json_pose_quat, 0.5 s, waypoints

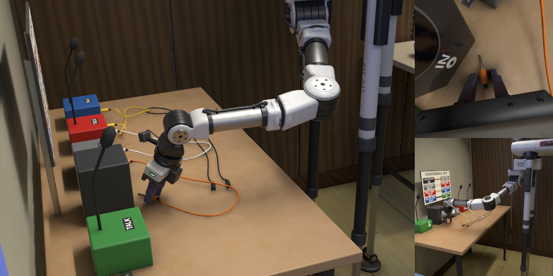R 791 235 15, 30 -30 -91, -70 -71 0, 30. Base. Camera 983 1431 703, -25 -88 -41, -95 30 -5
{"arm": {"position": [0.791, 0.235, 0.015], "rotation": [0.082, 0.904, -0.371, 0.198], "gripper": 0.030}, "base": [0.000, 0.000, 0.000]}

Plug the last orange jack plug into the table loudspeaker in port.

{"arm": {"position": [0.791, 0.235, 0.013], "rotation": [0.084, 0.904, -0.370, 0.195], "gripper": 0.000}}
